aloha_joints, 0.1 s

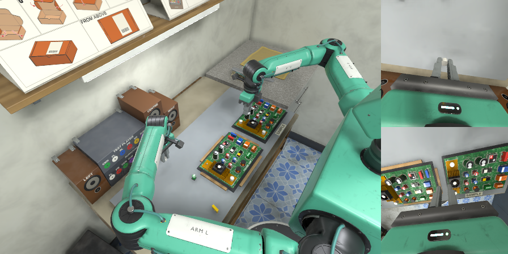R joints 97 59 -92 122 -85 91 63, 483 -261 167, 0 0 -100, 0 -100 0, 15. L joints 88 26 -96 82 -91 83 -124, 665 115 73, 0 0 -100, 0 100 0, 15. Torso joints 641. Base. Camera 199 467 867, 45 -52 -73, -78 -62 -4
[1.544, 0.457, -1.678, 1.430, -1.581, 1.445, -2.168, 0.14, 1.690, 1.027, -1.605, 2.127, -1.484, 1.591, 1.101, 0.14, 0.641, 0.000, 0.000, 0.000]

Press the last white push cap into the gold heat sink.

[1.556, 0.457, -1.673, 1.594, -1.584, 1.462, -2.005, 0.00, 1.690, 1.026, -1.605, 2.125, -1.484, 1.591, 1.100, 0.14, 0.641, 0.000, 0.000, 0.000]
